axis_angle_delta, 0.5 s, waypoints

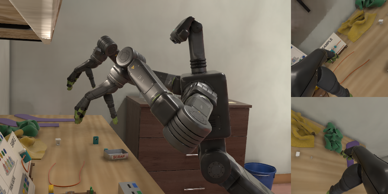R 564 -78 227, 0 0 -100, 100 0 0, 96, tips 15 -12 123, 21 106 124, 4 106 125, -13 107 122, -28 104 102. L 387 343 175, -1 -4 -100, -100 -5 1, 96, tips 15 12 123, 21 -106 124, 4 -106 125, -13 -107 122, -28 -104 102. Camera 136 1399 390, 9 -99 -12, -99 -10 5

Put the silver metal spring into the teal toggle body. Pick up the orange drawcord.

right position: 0.0 0.0 0.0; rotation: 0.47 0.69 -0.55 0.1
left position: 5.7 -5.0 -9.6; rotation: 0.35 -0.06 0.94 5.8
